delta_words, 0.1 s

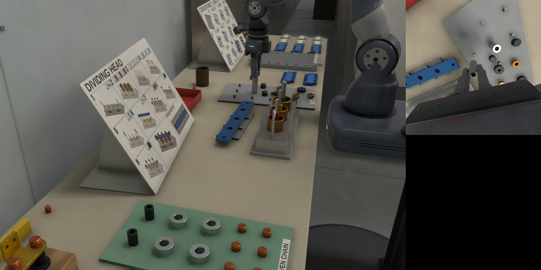R 179 442 1331, 0 100 0, 44 0 90, 19. Base. Camera 551, 0 46 89, 100 1 0

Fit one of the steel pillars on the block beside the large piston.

R right 19 up 35 near 27 ccw 2 close 9
